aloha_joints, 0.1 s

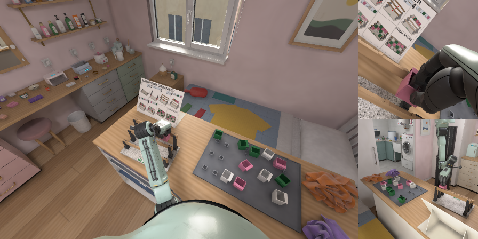R joints -43 16 109 -31 -95 39, 556 306 208, 9 -1 -100, 99 -13 9, 0, tips 19 47 148, 31 64 150, 8 65 150, -14 51 68. Torso joints 773. Base. Camera 105 28 904, 64 24 -73, 35 -94 0
[-0.744, 0.287, 1.903, -0.546, -1.654, 0.680, 0.00, 0.019, 0.047, 0.148, 0.031, 0.064, 0.150, 0.008, 0.065, 0.150, -0.014, 0.051, 0.068, 0.773, 0.000, 0.000, 0.000]

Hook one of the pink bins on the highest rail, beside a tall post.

[-0.739, 0.269, 1.902, -0.548, -1.604, 0.676, 0.00, 0.020, 0.060, 0.144, 0.029, 0.058, 0.147, 0.008, 0.059, 0.146, -0.013, 0.051, 0.068, 0.773, 0.000, 0.000, 0.000]
